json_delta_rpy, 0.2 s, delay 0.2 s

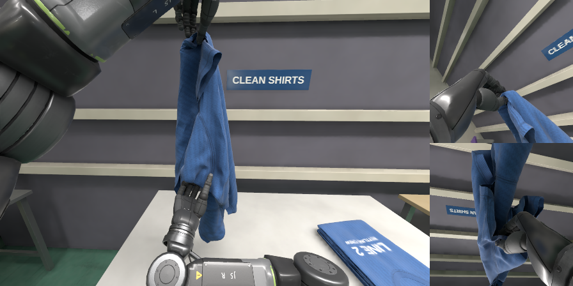R 473 43 499, 48 -42 77, 87 30 -38, 0, tips 15 39 125, 22 49 125, 4 48 125, -12 47 122, -28 49 109. L 521 66 860, 72 26 -64, -60 -22 -77, 1, tips 15 -37 125, 22 -53 127, 2 -53 128, -12 -47 122, -28 -49 109. Base. Head 3 17. Camera 86 6 723, 95 5 -30, 5 -100 0

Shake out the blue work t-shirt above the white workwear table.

{"right": {"position": {"x": -0.4, "y": -14.4, "z": 11.6}, "rotation": {"roll": 7.4, "pitch": -0.1, "yaw": 3.6}}, "left": {"position": {"x": 0.4, "y": 2.3, "z": -2.0}, "rotation": {"roll": 0.0, "pitch": 0.1, "yaw": -0.6}, "grip": 0.00}}
